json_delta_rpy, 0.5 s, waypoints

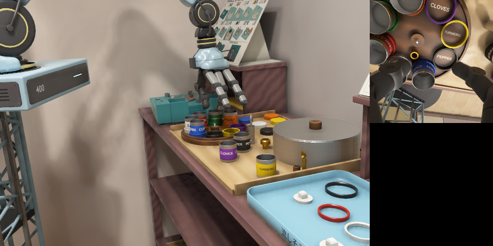R 538 316 123, 5 -5 -100, 63 -77 7, 60, tips 0 -42 176, 30 124 157, 0 41 178, -30 124 157. Camera 700 -925 402, -20 95 -26, 98 18 -7

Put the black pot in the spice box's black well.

{"arm": {"position": {"x": 95.1, "y": -126.3, "z": -31.5}, "rotation": {"roll": -0.4, "pitch": 0.3, "yaw": -18.2}, "grip": 0.40, "thumb": {"thumb_x": 0.0, "thumb_y": -0.6, "thumb_z": 0.0}, "index": {"index_x": 0.0, "index_y": 0.2, "index_z": -0.2}, "middle": {"middle_x": 0.0, "middle_y": 0.5, "middle_z": 0.1}, "ring": {"ring_x": 0.0, "ring_y": 0.1, "ring_z": -0.1}}}
